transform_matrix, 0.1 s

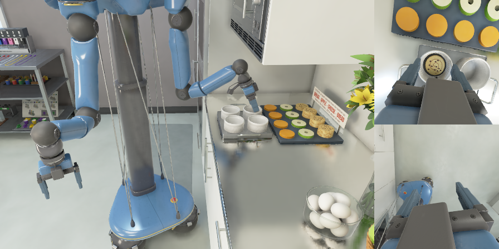R 474 -426 45, 0 0 -100, 0 -100 0, 94. L 342 509 88, 18 36 -91, 89 -46 0, 78. Base. Camera 1266 -356 680, -77 40 -50, 46 89 -1
right matrix: 1.000 0.000 0.002 0.474 0.000 -1.000 0.000 -0.426 0.002 0.000 -1.000 0.045; gripper: 0.094
left matrix: 0.418 0.890 0.183 0.342 0.813 -0.456 0.363 0.509 0.406 -0.003 -0.914 0.088; gripper: 0.078
base: 0.000 0.000 0.000

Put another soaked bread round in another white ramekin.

right matrix: 1.000 0.000 0.001 0.474 0.000 -1.000 0.000 -0.426 0.001 0.000 -1.000 0.045
left matrix: 0.417 0.890 0.183 0.343 0.813 -0.456 0.363 0.510 0.406 -0.002 -0.914 0.094
